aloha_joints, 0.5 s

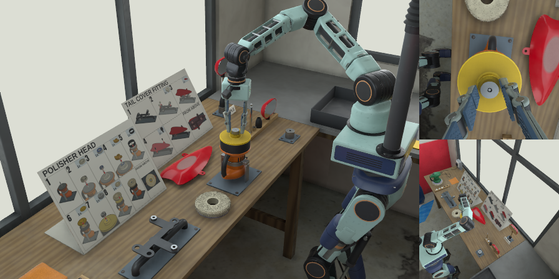R joints 29 59 82 107 118 -75 -38, 455 195 232, 1 0 -100, 94 35 0, 37. Torso joints 415. Base. Camera -304 1548 1093, 47 -72 -51, -84 -54 -1
[0.500, 1.033, 1.427, 1.867, 2.055, -1.303, -0.661, 0.27, 0.415, 0.000, 0.000, 0.000]

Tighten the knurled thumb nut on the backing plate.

[0.507, 1.179, 1.541, 1.864, 1.934, -1.442, -1.687, 0.27, 0.416, 0.000, 0.000, 0.000]
